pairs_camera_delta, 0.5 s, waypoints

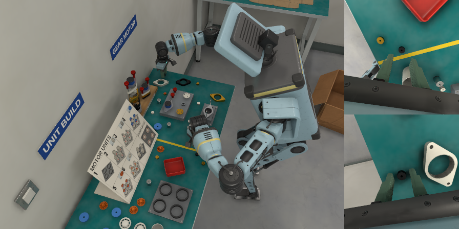R -53 -267 1947, 5 61 79, -33 76 -56, 33. L 129 166 1520, 4 61 79, -65 -58 48, 34. Base. Camera 1395, -4 -61 -79

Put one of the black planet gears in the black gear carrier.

R: position x=+0 y=-1 z=-2 rotation rx=+0.0 ry=-0.1 rz=-0.1 grip=-20 | L: position x=+0 y=+0 z=+0 | base forward=+0 left=+0 turn_left=+0.0
